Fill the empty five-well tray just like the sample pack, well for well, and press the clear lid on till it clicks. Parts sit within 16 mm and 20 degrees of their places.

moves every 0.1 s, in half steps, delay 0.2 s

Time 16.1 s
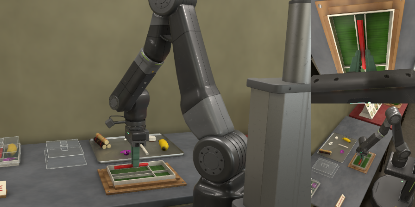C512 R483615530500600500468500595010e507479489

R501512499
hold
hold
hold
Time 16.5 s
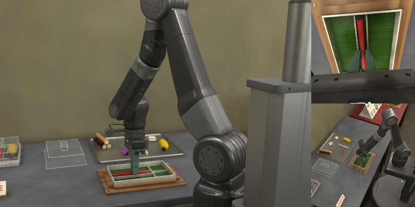C512 R482620530500600500468500595016e505480491

hold
R501480499
R500458503
R494442517500508500500
R484438536500518500540
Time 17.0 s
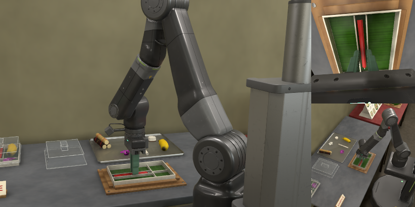C512 R482617530500600500468500595016e508478489

R469452570500532500540
R454470600500546500540
R446486615500552500531
R447492617500554500500
